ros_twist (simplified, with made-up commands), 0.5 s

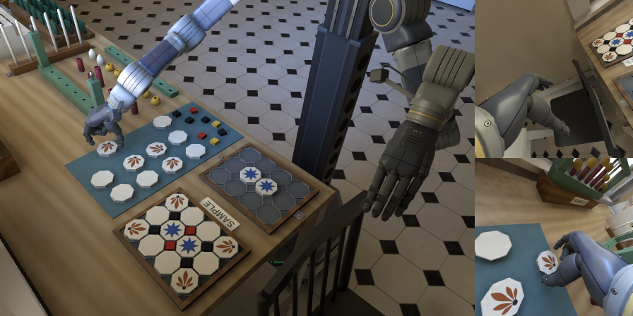R 642 -261 30, 0 0 -100, 66 -75 0, 44, tips 15 6 125, 15 88 125, 6 43 74, -10 40 66, -21 39 59. L 422 420 231, 0 0 -100, -98 -19 0, 96, tips 15 12 123, 21 -106 124, 4 -106 125, -13 -107 122, -28 -104 102. Base. Camera 952 539 741, -53 -49 -69, -71 71 4

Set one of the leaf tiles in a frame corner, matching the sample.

right_twist: {linear: {x: 0.001, y: 0.000, z: -0.024}, angular: {x: 0.00, y: 0.00, z: 0.00}}
right_gripper: {position: 0.029}
right_thumb: {thumb_x: 0.000, thumb_y: 0.020, thumb_z: 0.000}
right_index: {index_x: 0.000, index_y: -0.021, index_z: 0.000}
right_middle: {middle_x: 0.000, middle_y: 0.000, middle_z: 0.000}
right_ring: {ring_x: 0.000, ring_y: 0.000, ring_z: 0.000}
right_little: {little_x: 0.000, little_y: 0.000, little_z: 0.000}
left_twist: {linear: {x: 0.000, y: 0.000, z: 0.000}, angular: {x: 0.00, y: 0.00, z: 0.00}}
left_gripper: {position: 0.096}
left_thumb: {thumb_x: 0.000, thumb_y: 0.000, thumb_z: 0.000}
left_index: {index_x: 0.000, index_y: 0.000, index_z: 0.000}
left_middle: {middle_x: 0.000, middle_y: 0.000, middle_z: 0.000}
left_ring: {ring_x: 0.000, ring_y: 0.000, ring_z: 0.000}
left_little: {little_x: 0.000, little_y: 0.000, little_z: 0.000}
cmd_vel: {linear: {x: 0.000, y: 0.000}, angular: {z: 0.000}}
